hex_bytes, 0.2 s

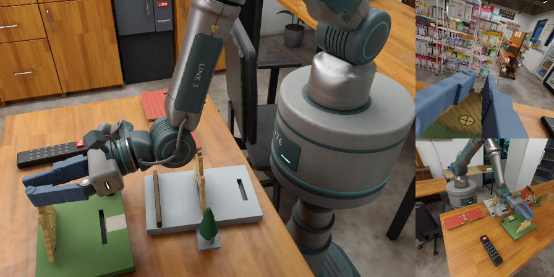R -296 468 449, -94 16 -30, -29 4 96, 17. Base. Camera 608, 0 63 78, 100 0 0

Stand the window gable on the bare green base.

7D57D58067EE7EC7A0FFF800800800
